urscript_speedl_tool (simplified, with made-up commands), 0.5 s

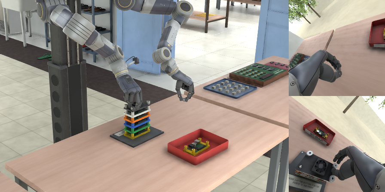R -38 724 1708, 0 100 -1, 65 0 -76, 20, tips 14 28 124, 24 63 125, 6 64 125, -10 42 57, -22 41 52. L 201 768 1918, 0 100 0, -100 0 1, 9, tips 15 -33 124, 24 -56 126, 6 -58 125, -10 -43 56, -22 -42 51. Base. Camera 1686, 0 37 93, 100 -1 0

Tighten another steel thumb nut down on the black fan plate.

right: speedl(in_tool([0.000, -0.001, -0.001, 0.00, 0.01, -2.13]), a=5)
right: rq_move(200)
right: set_thumb([0.000, 0.000, 0.000])
right: set_index([0.000, 0.000, 0.000])
right: set_middle([0.000, 0.000, 0.000])
right: set_ring([0.000, -0.002, 0.011])
right: set_little([-0.001, 0.000, 0.006])
left: speedl(in_tool([0.002, 0.002, 0.000, 0.00, 0.00, 0.00]), a=5)
left: rq_move(255)
left: set_thumb([0.000, 0.000, 0.000])
left: set_index([0.000, 0.000, 0.000])
left: set_middle([0.000, 0.000, 0.000])
left: set_ring([0.000, 0.000, 0.000])
left: set_little([0.000, 0.000, 0.000])
set_base([0.000, 0.000, 0.000])
